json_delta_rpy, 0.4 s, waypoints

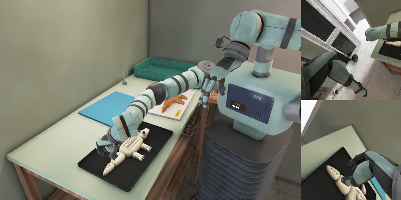R 659 -243 933, -17 -6 -98, 33 -94 0, 33, tips 12 16 104, 18 62 106, 3 62 105. L 467 27 1215, 0 0 -100, -100 0 0, 81, tips 13 10 103, 18 -89 104, 3 -90 105. Base. Camera 936 278 1474, -60 -65 -47, -74 67 2

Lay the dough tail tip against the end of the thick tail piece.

{"right": {"position": {"x": -65.0, "y": -20.1, "z": 55.3}, "rotation": {"roll": 1.7, "pitch": -4.9, "yaw": 7.1}, "thumb": {"thumb_x": 0.0, "thumb_y": 0.1, "thumb_z": 0.0}, "index": {"index_x": 0.0, "index_y": -0.3, "index_z": -0.1}, "middle": {"middle_x": 0.0, "middle_y": -0.4, "middle_z": -0.1}}, "left": {"position": {"x": -0.6, "y": -0.7, "z": 0.2}, "rotation": {"roll": 0.1, "pitch": 0.0, "yaw": 0.0}}}
